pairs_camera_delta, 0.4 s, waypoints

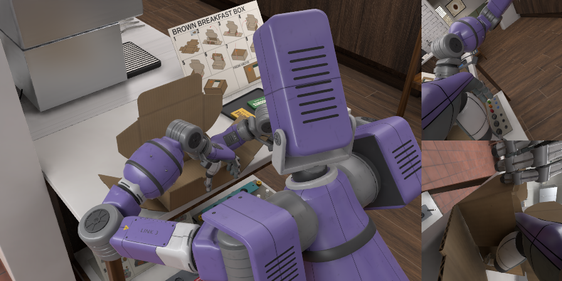R 7 42 1431, -40 26 88, -80 38 -47, 0, tips 15 40 123, 20 52 125, 3 52 125, -13 51 121. L 31 110 1267, 1 79 61, -79 39 -48, 78, tips 15 0 124, 21 -93 126, 4 -93 125, -13 -94 121. Base. Camera 1783, -2 -80 -60

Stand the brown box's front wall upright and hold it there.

R: position x=+0 y=+4 z=+4 rotation rx=+6.1 ry=-2.5 rz=+4.3 thumb thumb_x=+4 thumb_y=+27 thumb_z=-13 index index_x=+0 index_y=-16 index_z=-8 middle middle_x=+1 middle_y=-7 middle_z=-4 ring ring_x=+1 ring_y=-2 ring_z=-1 | L: position x=+2 y=+3 z=-1 rotation rx=-0.5 ry=-0.2 rz=-0.1 grip=+1 thumb thumb_x=+0 thumb_y=+0 thumb_z=+0 index index_x=+0 index_y=+0 index_z=+0 middle middle_x=+0 middle_y=+0 middle_z=+0 ring ring_x=-1 ring_y=+1 ring_z=+0
